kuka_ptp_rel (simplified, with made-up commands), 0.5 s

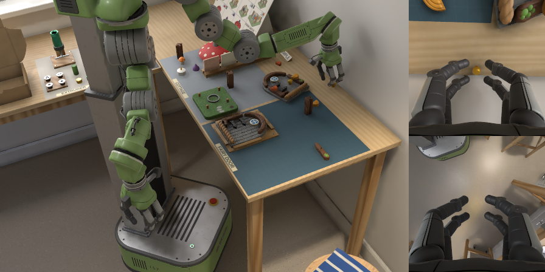R joints 66 -49 90 72 60 -148 9, 208 -477 888, 0 0 -100, 97 -24 0, 29, tips 18 -22 146, 18 23 147, -18 23 146, -18 -23 146. L joints 26 23 15 69 135 122 66, 557 441 805, 11 10 -99, -70 72 0, 28, tips 18 22 146, 18 -22 147, -18 -22 146, -18 22 146. Torso joints 681. Base. Camera 726 -1140 1915, -32 67 -67, 93 37 -7

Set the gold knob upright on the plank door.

R: GRIP(29.5)
L: PTP_REL {A1 -0.07, A2 0.44, A3 -2.45, A4 -1.35, A5 2.87, A6 -5.09, A7 3.08}
L: GRIP(27.7)
